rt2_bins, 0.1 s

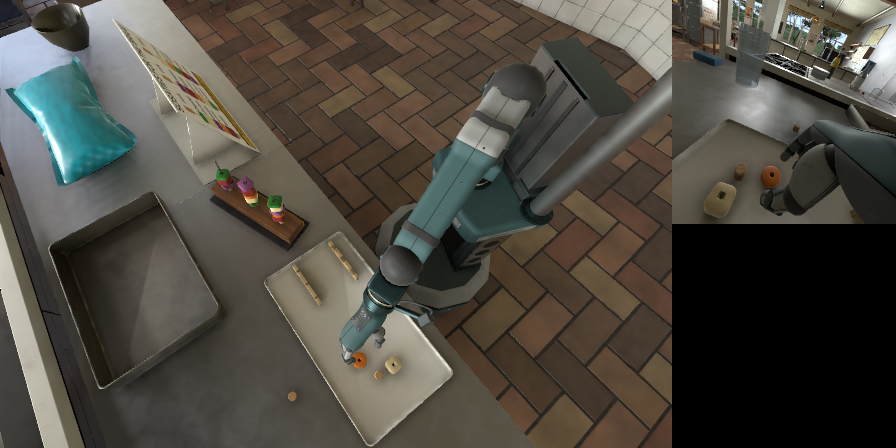R 517 424 57, -9 33 -94, 96 27 0, 31, tips 16 15 124, 15 78 126, 6 44 74. Camera 583 477 810, -9 -43 -90, -97 23 -1

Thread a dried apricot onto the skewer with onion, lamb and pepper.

0 128 129 128 128 128 128 173 128 128 128 128 128 128 128 128 128
